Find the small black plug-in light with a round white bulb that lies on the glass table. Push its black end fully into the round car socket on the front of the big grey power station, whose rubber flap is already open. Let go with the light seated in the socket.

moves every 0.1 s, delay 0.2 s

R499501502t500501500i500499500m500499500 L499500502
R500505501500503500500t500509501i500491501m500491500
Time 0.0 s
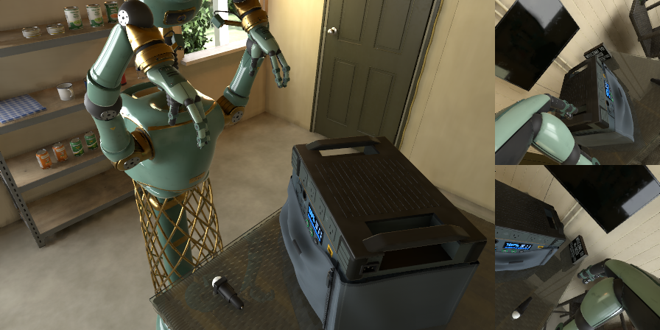C535 R473576388500600500570500428081t513490603i518589604m503590605e425575417 L511576453500600501431500572080t513510603i518411604m503411605e506571507

R500513501500507499500t500512501i500487501m500488500
R500522500500511498500t500507501i500494501m500488500
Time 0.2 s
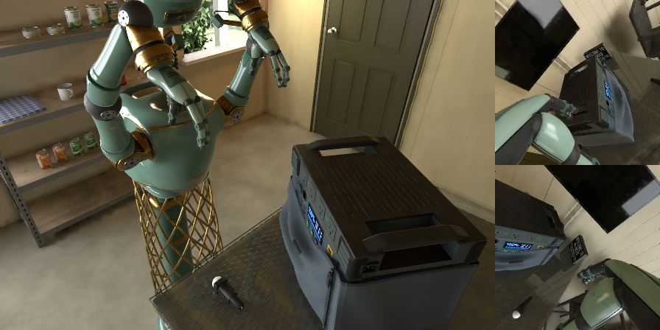C535 R473576388500600500569500428081t513491604i518587605m503589605e425575417 L511576453500600501431500572080t513510603i518411604m503411605e506571507

R500528499500515498500t500505500i500495500m500495500
R501531498500517498500t500501500i500500499m500501500
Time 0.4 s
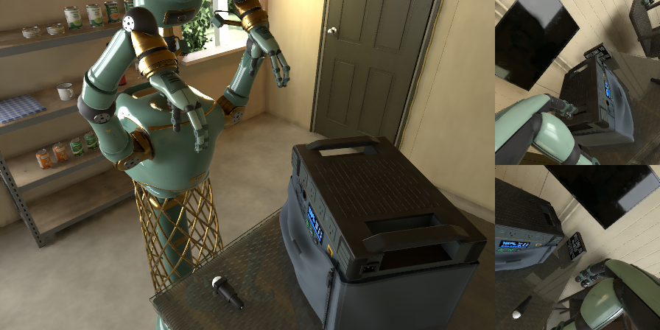C535 R474580388501600500564500423067t513499605i518578605m503580605e422576415 L511576453500600501431500572080t513510603i518411604m503411605e506571507

R502532499500517498500t500511500i500493500m500498500
R502532500500517498500t500503500i500498500
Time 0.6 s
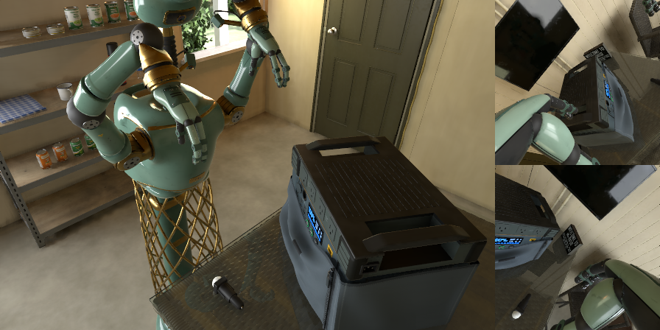C535 R474587387502600500554499416063t513501605i518577606m503577605e417578412 L510576453500600501431500572080t513510603i518411604m503411605e506571507

R502532500500517498500t500513500i500491501m500494500
R502531499500517498500t500497500i500501500m500499500
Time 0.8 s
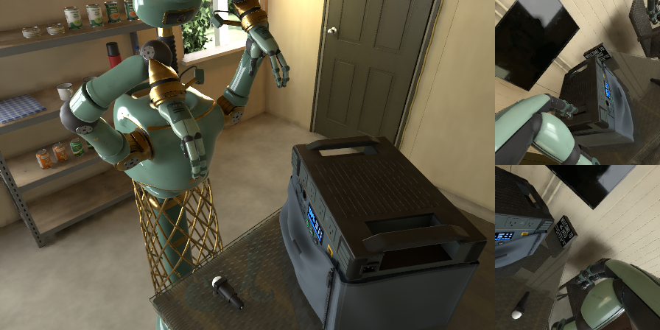C535 R474594386504600499542498409057t513506605i518574605m503576605e415579410 L510576453500600501431500572080t513510603i518411604m503411605e506571507

R503531499500517498500t500496500
R502531499500517498500
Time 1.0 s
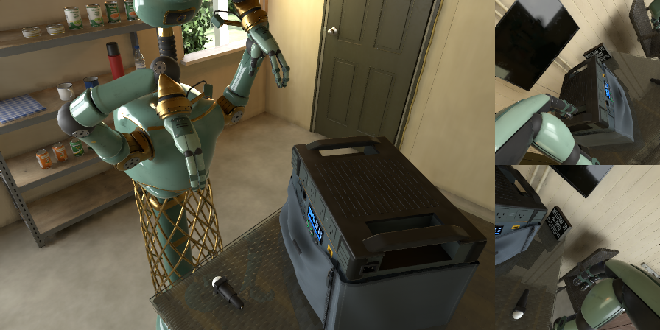C535 R475601386505600498530497405049t513510605i518571606m503573605e414580408 L510576453500600501431500572080t513510603i518411604m503411605e506571507

R502531499500518498500
R502531499500518498500
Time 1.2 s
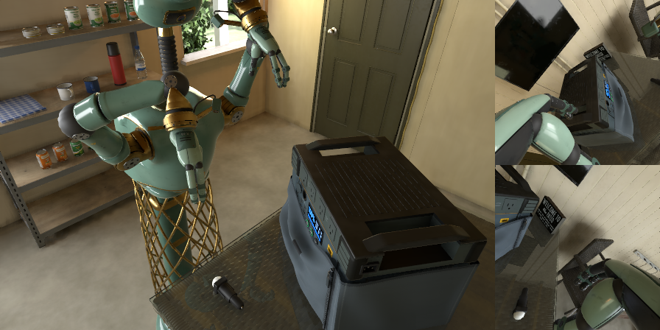C535 R476608385506600498517496402056t513506605i518574606m503574605e414581408 L510576453500600501430500572080t513510603i518411604m503411605e506571507

R503531498500517498500
R503531498500517497500
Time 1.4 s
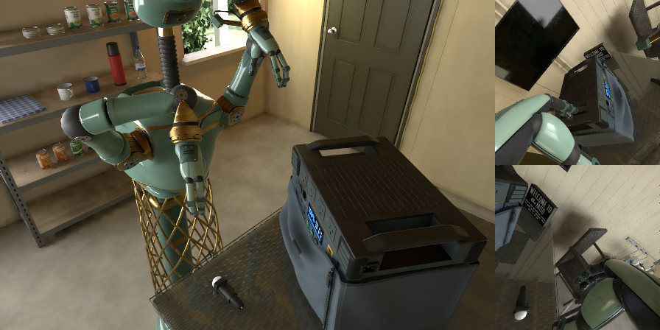C535 R476615385507600497503496400058t513504605i518574606m503574605e416582407 L510576453500600501430500572080t513510603i518411604m503411605e506571507

R503532498500517497500
R503531498500517498500
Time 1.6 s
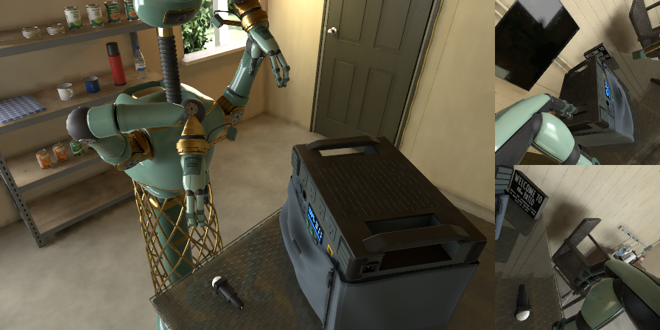C535 R477622384509600496490496401058t513504605i518574606m503574605e418583406 L510576453500600501430500572080t513510603i518411604m503411605e506571507

R503531498500517498500
R503531498500517498500
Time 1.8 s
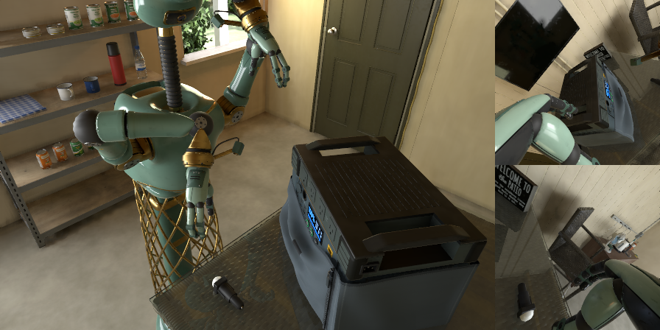C535 R478630383510599494477497403058t513504605i518574606m503574605e422584405 L511576453500600501430500572080t513510603i518411604m503411605e506571507

R503531497500517498500
R503531497500517498500
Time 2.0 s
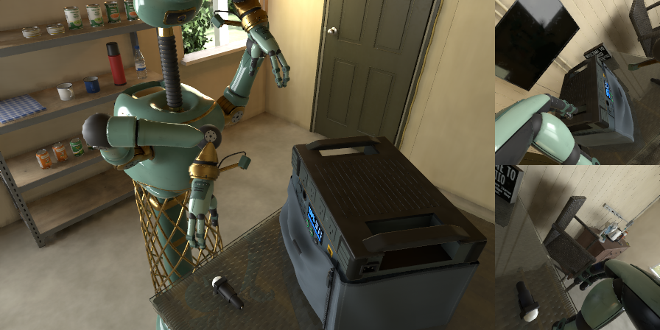C535 R479637382510599493464497407058t513504605i518574606m503574605e426585404 L511576453500600501430500572080t513510603i518411604m503411605e506571507

R504531497500517498500
R504528497500516498500
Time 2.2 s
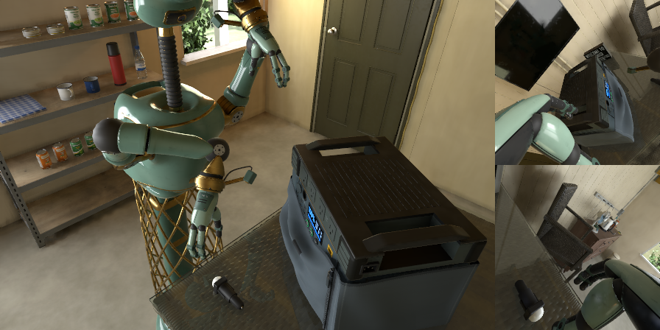C535 R480644381511599492452498412058t513504605i518574606m503574605e431588404 L511576453500600501430500572080t513510603i518411604m503411605e506571507

R503525497500514498500
R502520497500511498500
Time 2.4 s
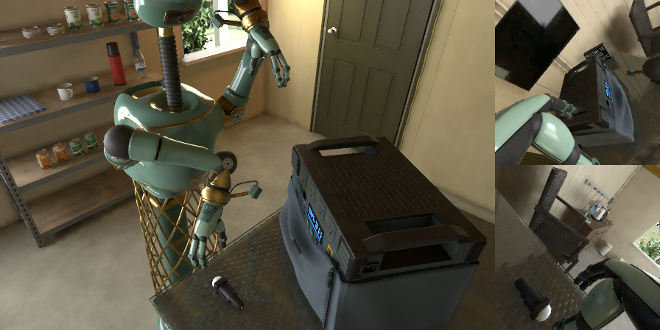C535 R481651380511599490441498419058t513504605i518574606m503574605e436591403 L511576453500600501430500572080t513510603i518411604m503411605e506571507

R502515498499508498500
R501509499499505499500
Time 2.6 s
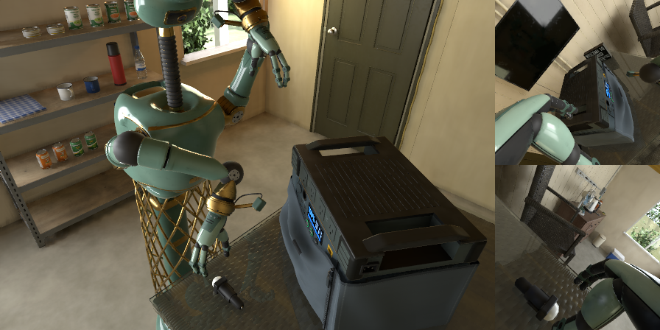C535 R482656379511599489433499426058t513504605i518574606m503574605e440594402 L511576453500600501430500572080t513510603i518411604m503411605e506571507

hold
hold
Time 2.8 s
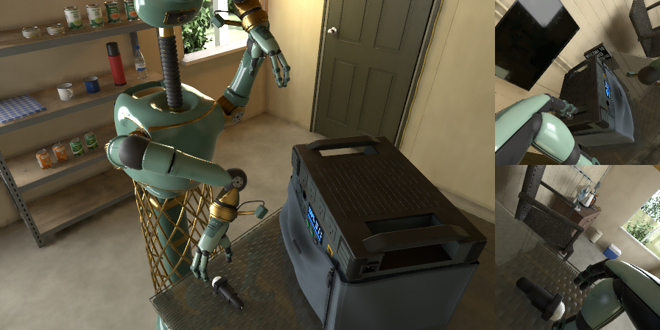C535 R483659378511599488429500430058t513504605i518574606m503574605e442596402 L511576453500600501430500572080t513510603i518411604m503411605e506571508

hold
hold
hold
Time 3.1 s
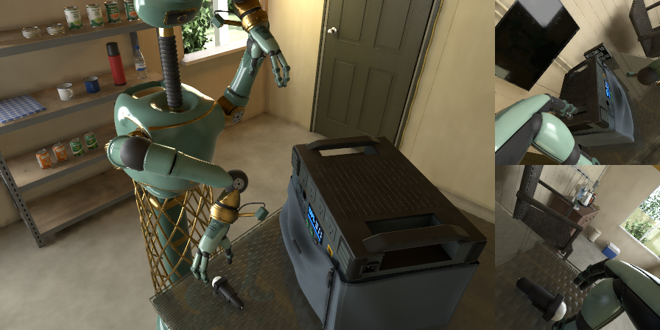C535 R483659378511599488428500430058t513504605i518574606m503574605e442597402 L511576453500600501430500572080t513510603i518411604m503411605e506571508

R498500502
hold
hold
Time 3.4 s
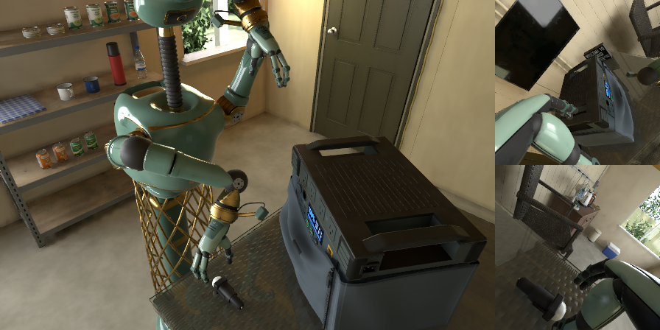C535 R483659378511599488428500430058t513504605i518574606m503574605e442597402 L511576453500600501430500572080t513510603i518411604m503411605e506571508

R499501500t500499500m500499500
R502505497t500503500i500496500m500495500
R506510493
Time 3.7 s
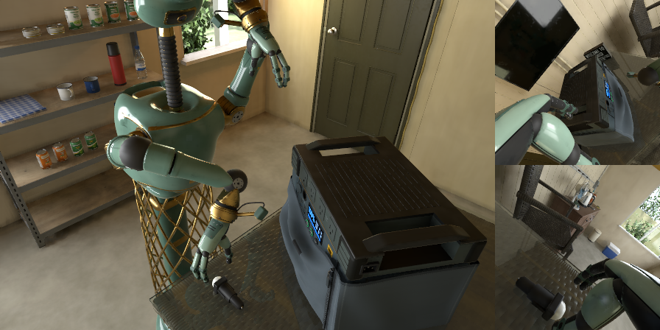C535 R482659379511599488428500430058t513504605i518574606m503574605e442597402 L511576453500600501430500572080t513510603i518411604m503411605e506571508

R508514491i500496500m500495500
R507516491t500503500i500497500
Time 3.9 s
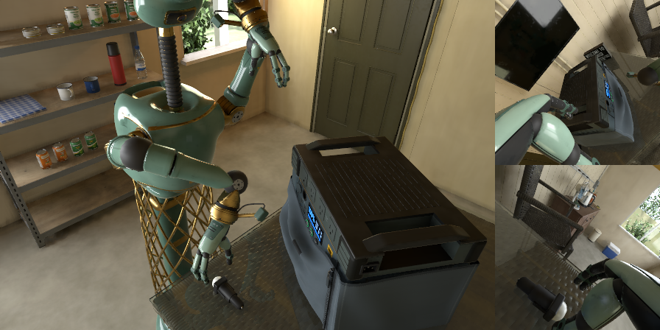C535 R483660378511599488428500430056t513504605i518574606m503573605e443598402 L511576453500600501430500572080t513510603i518411604m503411605e506571508

R505516493500500499500t500503500
R503514496t500503500i500498500
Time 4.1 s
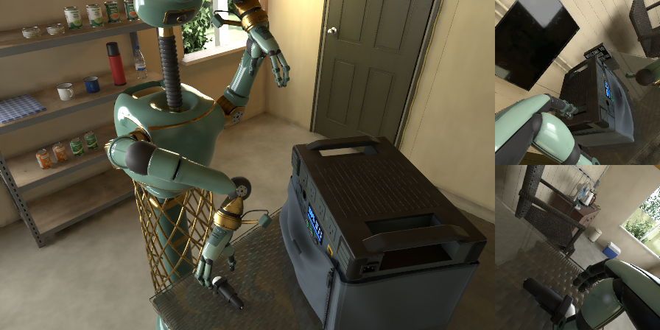C535 R485663376511599488428500430051t513506605i518571606m503570605e445600402 L511576453500600501430500572080t513510603i518411604m503411605e506571508

R501511498t500507499i500495499m500497499
R500507499t500502500i500499500m500500499
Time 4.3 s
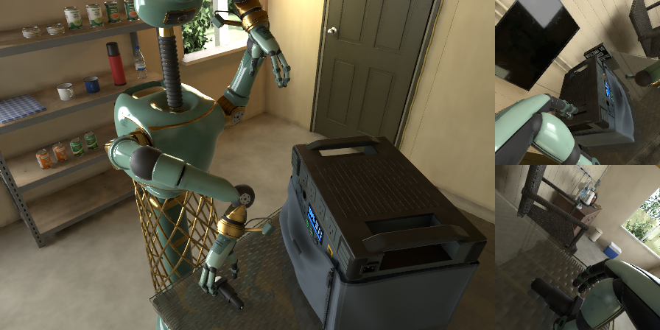C535 R487667374511599488428500430048t513508605i518569606m504568605e447603402 L511576453500600501430500572080t513510603i518411604m503411605e506571508

R499503501500500500500i500501500m500501500
hold
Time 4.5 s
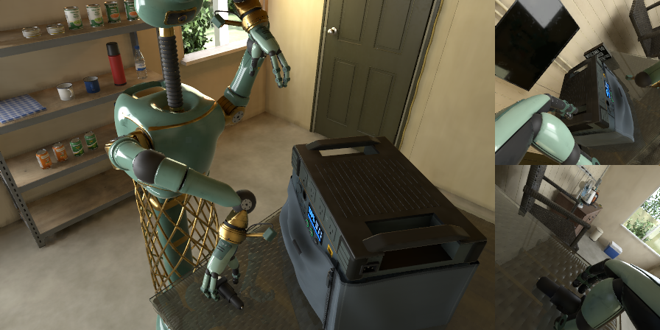C535 R487670373511599488428500430044t513511605i518567605m504567605e448605402 L511576453500600501430500572080t513510603i518411604m503411605e506571508

R499500501t500499500
hold
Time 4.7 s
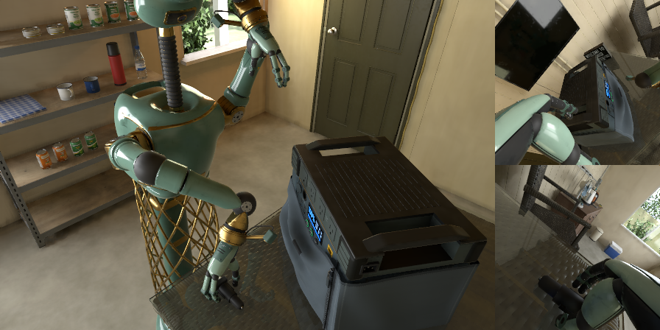C535 R487670373511599488428500430044t513511605i518567605m504568605e448605402 L511576453500600501430500572080t513510603i518411604m503411605e506571508

Rt500504500i500496500m500496500
Rt500512500i500488500m500488500
Rt500512500i500488500m500488500
Rt500512500i500488500m500488500
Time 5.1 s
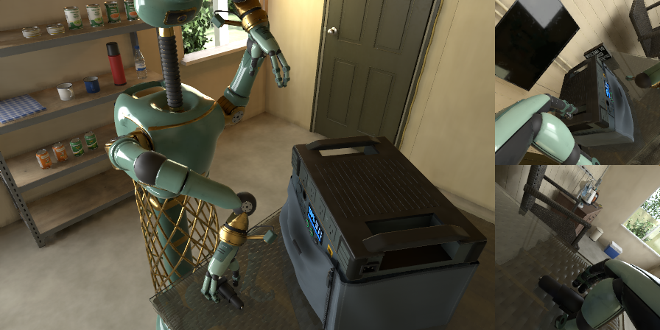C535 R487671373511599488428500430043t513511605i518567605m504567605e448606402 L511576453500600501430500572080t513510603i518411604m503411605e506571508

Rt500503499i500498500m500500499
Rt501509497i500496498m500500498
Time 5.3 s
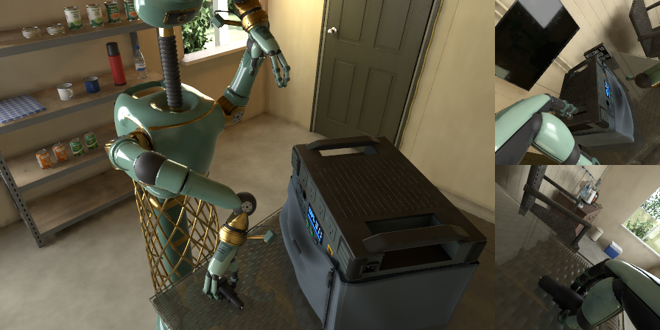C535 R487670373511599488428500430028t513519605i518559606m504559605e448606402 L511576453500600501430500572080t513510603i518411604m503411605e506571508

Rt501514495i500494497m500499498
Rt501513496i499492497m500497499
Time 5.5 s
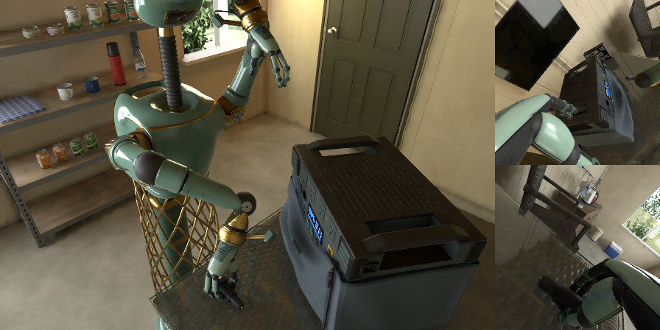C535 R487670373511599488428500430027t513518606i518557606m503558606e448606402 L511576453500600501430500572080t513510603i518411604m503411605e506571508

Rt501513497i499490498m500495499
Rm500494499
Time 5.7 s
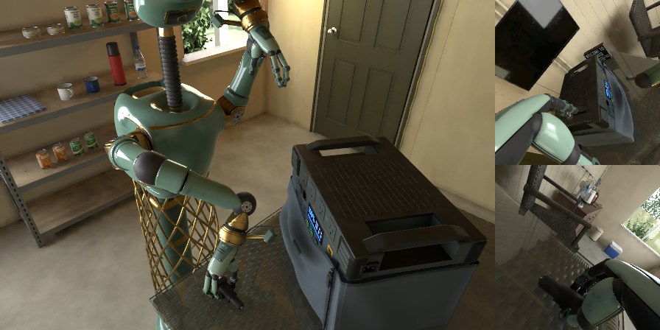C535 R487670373511599488428500430026t513520604i518558605m503559605e448606402 L511576453500600501430500572080t513510603i518411604m503411605e506571508

hold
hold
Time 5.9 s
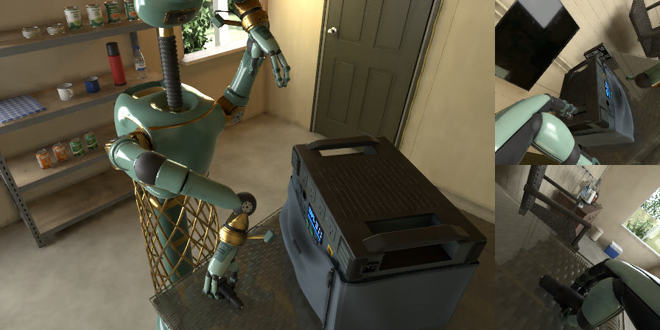C535 R487671373511599488428500430025t513521604i517558605m503559605e448606402 L511576453500600501430500572080t513510603i518411604m503411605e506571508

hold
R499491502500498500500
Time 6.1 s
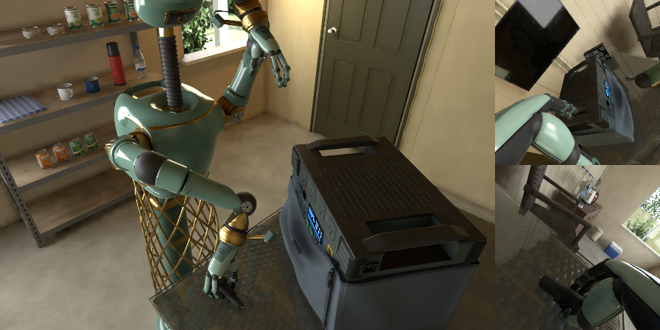C535 R487670373511599488428500430025t513520604i517558605m503558605e448606402 L511576453500600501430500572080t513510603i518411604m503411605e506571508

R499481504500495499500
R500473507500490499500
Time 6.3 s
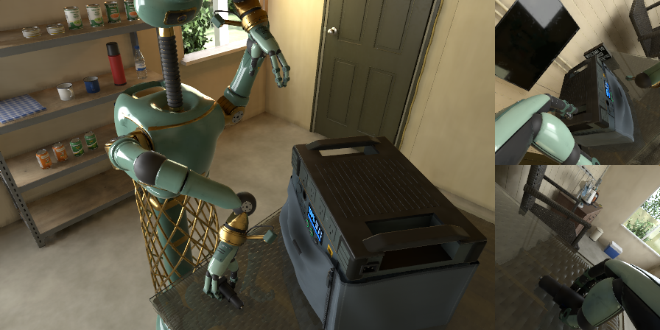C535 R487670373511599488428500430025t513520604i517558605m503558605e448606402 L511576453500600501430500572080t513510603i518411604m503411605e506571508

R501469511499485499500
R502469515499482498500
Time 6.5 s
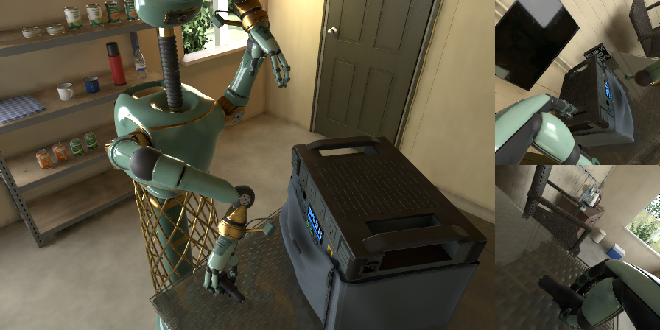C535 R488665374513599489432501426025t513520604i517558605m503558605e447603402 L511576453500600501430500572080t513510603i518411604m503411605e506571508

R503470518500482498500
R505472520500483499500
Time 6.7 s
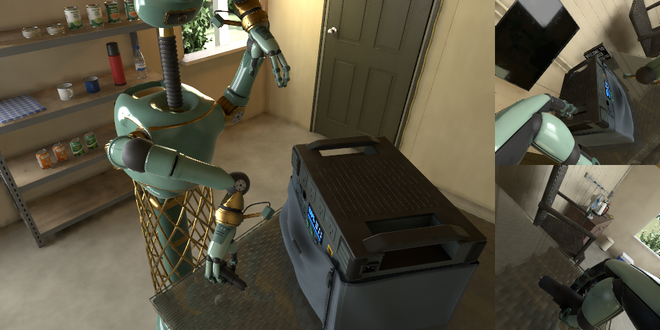C535 R488658376515598490442501418025t513520604i517558605m503558605e443598402 L511576453500600501430500572080t513510603i518411604m503411605e506571508

R506474522499483499500
R508476524499482498500
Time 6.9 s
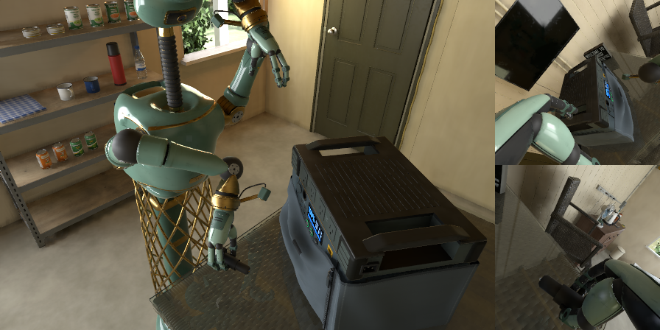C535 R489651380518598492454501411025t513520604i517558605m503558605e439593403 L510576453500600501431500572080t513510603i518411604m503411605e506571508

R509477525500482498500
R511479526500483499500
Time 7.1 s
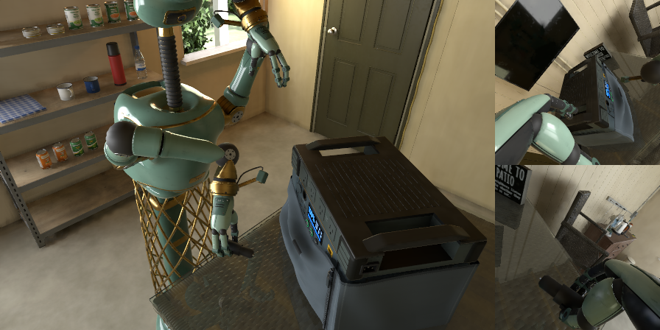C535 R491645385520598494467501406025t513520604i517558605m503558605e437590404 L511576453500600501430500572080t513510603i518411604m503411605e506571508

R512481526500483499500
R515483526500482498500
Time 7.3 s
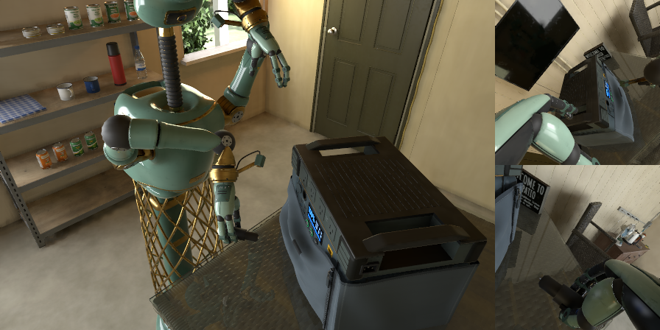C535 R493640391522597496480501402025t513520604i517558605m503558605e434587406 L511576453500600501430500572080t513510603i518411604m503411605e506571507

R517485525500483498500
R518488521500485498500
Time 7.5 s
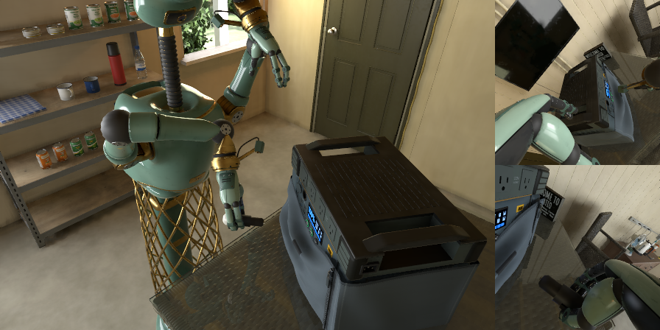C535 R497636397523597499493501400025t513520604i517558605m503558605e434585407 L511576453500600501430500572080t513510603i518411604m503411605e506571507

R517492516500487499500
R515495510500491499500
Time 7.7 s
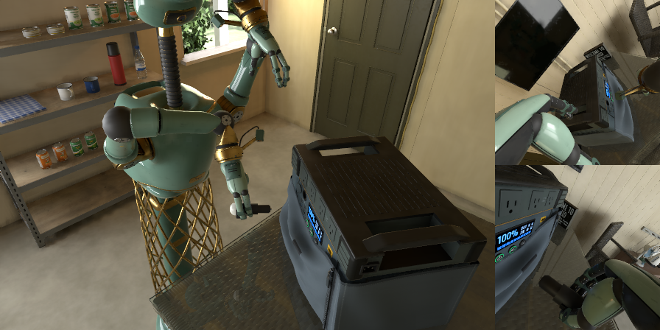C535 R501633402524597502506500400025t513520604i517558605m503558605e435584409 L511576453500600501430500572080t513510603i518411604m503411605e506571507

R513497506500495499500
R507499503
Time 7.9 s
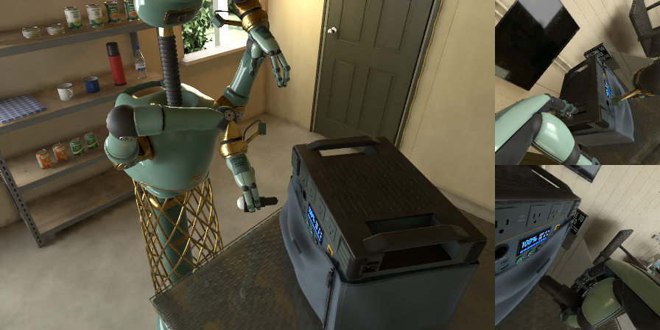C535 R505632405524597504515500401025t513520604i517558605m503558605e436584410 L511576453500600501430500572080t513510603i518411604m503411605e506571507

hold
hold
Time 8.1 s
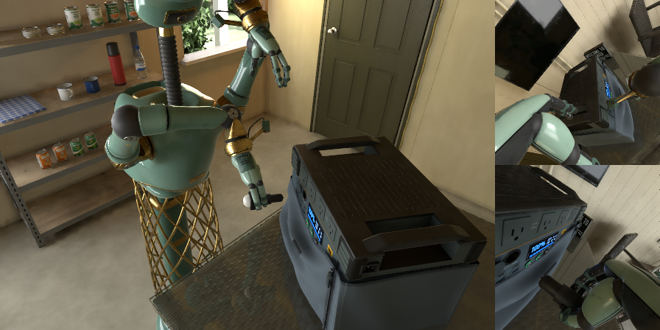C535 R508631406525597505518500402025t513520604i517558605m503558605e438584411 L511576453500600501430500572080t513510603i518411604m503411605e506571507

hold
hold
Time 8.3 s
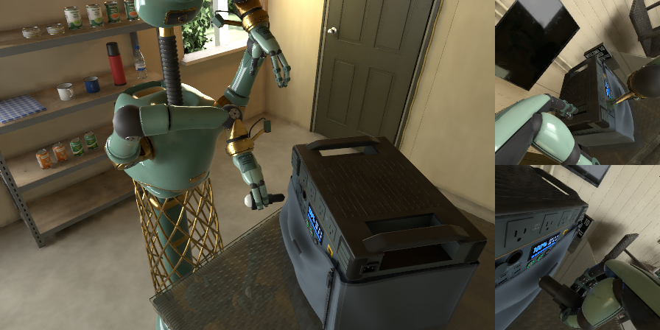C535 R508631406525597505518500402025t513520604i517558605m503558605e439584411 L511576453500600501430500572080t513510603i518411604m503411605e506571507

hold
R498501500
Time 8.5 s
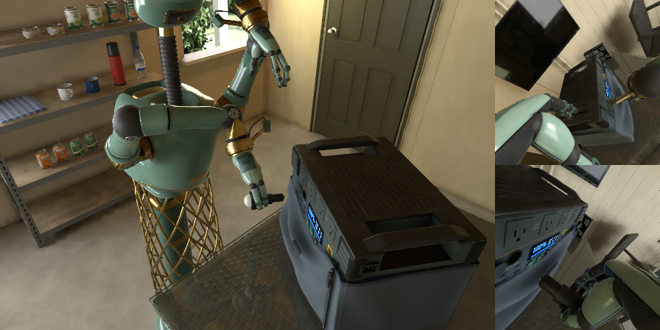C535 R508631406525597505518500402025t513520604i517558605m503558605e439584411 L511576453500600501430500572080t513510603i518411604m503411605e506571508

hold
R498500500
hold
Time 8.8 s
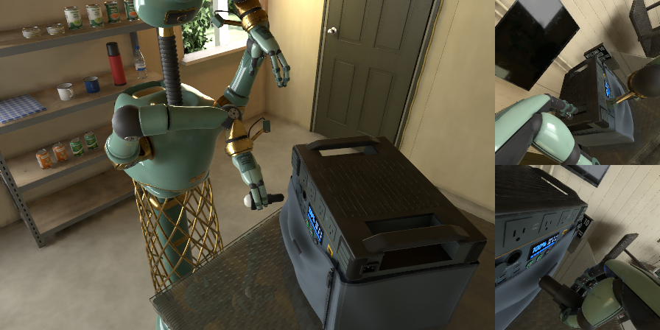C535 R508631406525597505518500402025t513520604i517558605m503558605e439584411 L511576453500600501430500572080t513510603i518411604m503411605e506571507

hold
R505500502
R512500503
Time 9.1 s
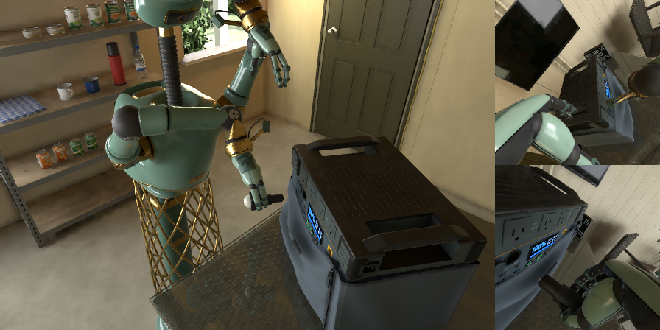C535 R508631406525597505518500402025t513520604i517558605m503558605e438584411 L511576453500600501430500572080t513510603i518411604m503411605e506571507

R517500504500500499500
R518500504
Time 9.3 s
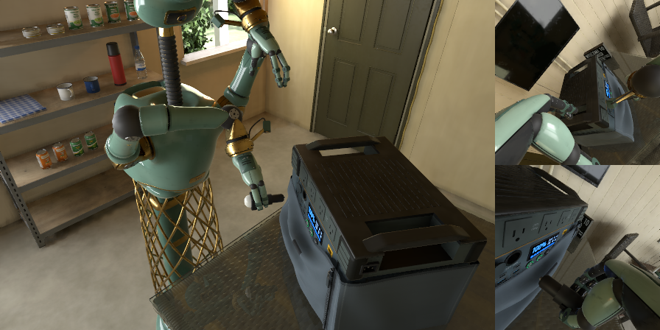C535 R509631406525597505517500402025t513520604i517558605m503558605e439584411 L511576453500600501430500572080t513510603i518411604m503411605e506571507

R516500504
R512500503
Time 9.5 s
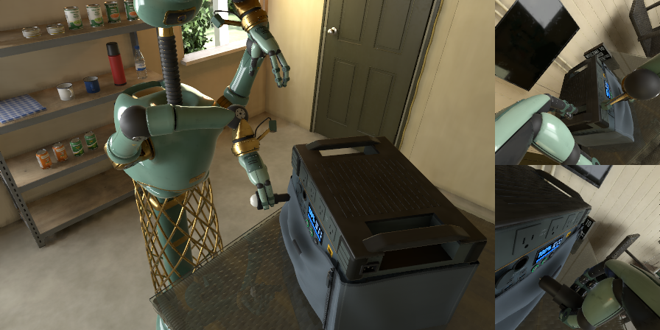C535 R512631407525597505517500402025t513520604i517558605m503558605e443585413 L511576453500600501430500572080t513510603i518411604m503411605e506571507

R509500502
R508499502
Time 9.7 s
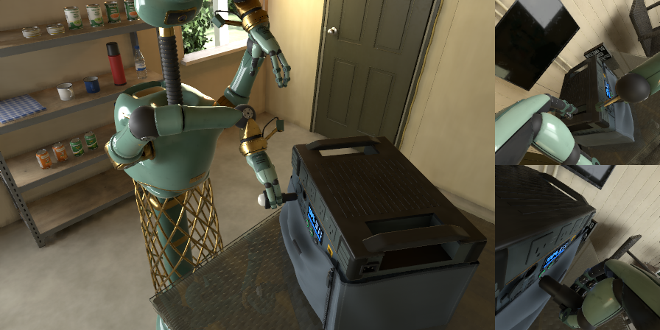C535 R517631408525597505517500402025t513520604i517558605m503558605e446586415 L511576453500600501430500572080t513510603i518411604m503411605e506571507

R507499502
R505500502
